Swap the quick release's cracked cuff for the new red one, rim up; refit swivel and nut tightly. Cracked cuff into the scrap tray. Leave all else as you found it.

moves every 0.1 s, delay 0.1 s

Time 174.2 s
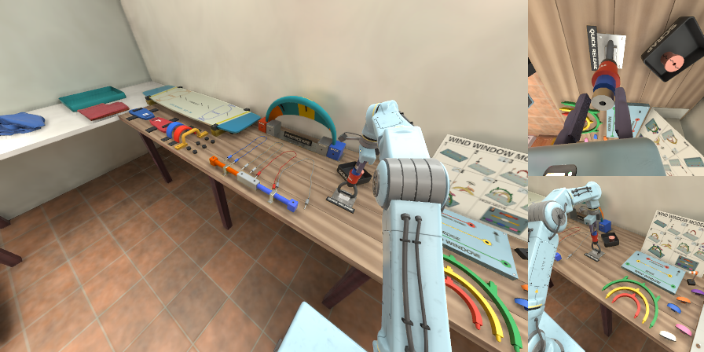C544 R592614382500600500525500597038e566561305

R492500499501445500500
R492500497501446501500
R493499496500447501500
R493500495500446500500
R495500494500446500500
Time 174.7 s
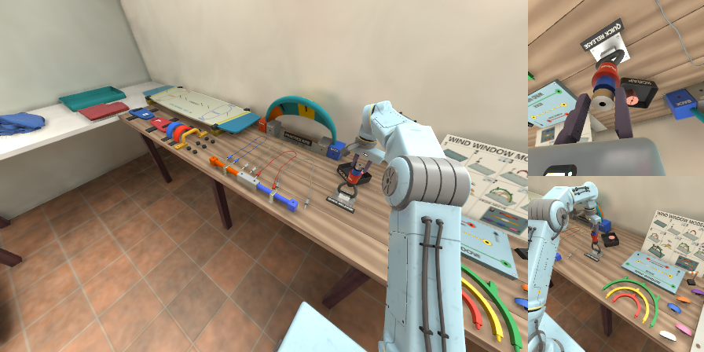C544 R588614381499600500430500571038e569558302

R496500492500446500500
R498500492500446500500
R500499491501446500500
R502500492501447500500
R503500492500447500500
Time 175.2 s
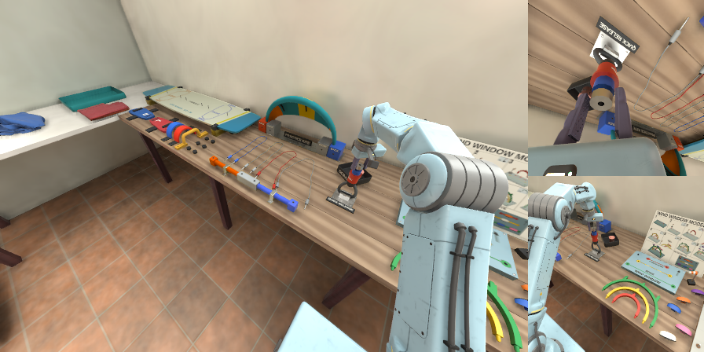C544 R587614377500600500403500476038e573553297

R504500493500447500500
R506500494500447501500
R507500495500448501500
R508500497500449500500
R508500498500449500500
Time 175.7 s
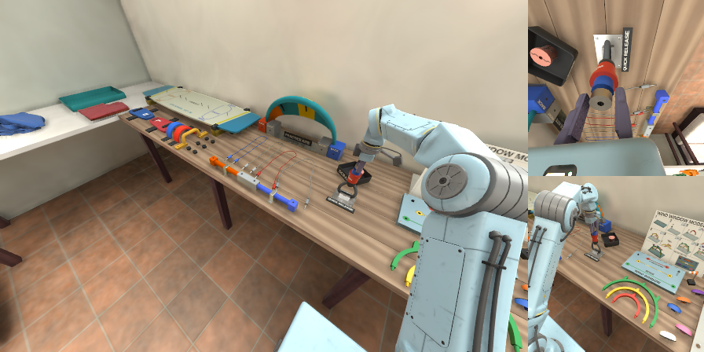C544 R589614374500600500458500409038e580551293

R508500500500451501500
R507500502500453501500
R505500503500462500500
R503500504500473500500
R501500503500487500500
